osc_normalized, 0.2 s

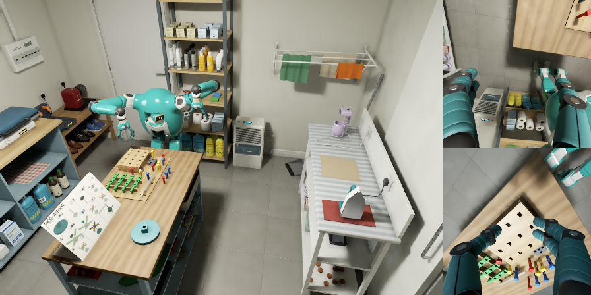R 469 -121 1009, -1 0 -100, -71 70 0, 52, tips 0 -35 145, 12 34 146, -12 34 147. L 320 420 1130, 0 0 -100, 0 -100 0, 126, tips 0 75 145, 12 -74 147, -12 -74 147. Base. Camera 2187 829 2201, -81 -10 -58, -11 99 -2

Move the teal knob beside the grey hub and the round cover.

[0.019, -0.036, -0.019, 0.046, 0.151, -0.167, 0.26, 0.000, 0.022, 0.000, 0.000, -0.017, 0.000, 0.000, -0.017, 0.000, 0.000, 0.000, 0.000, 0.000, 0.000, 0.000, -1.00, 0.000, 0.000, 0.000, 0.000, 0.000, 0.000, 0.000, 0.000, 0.000, 0.000, 0.000, 0.000]
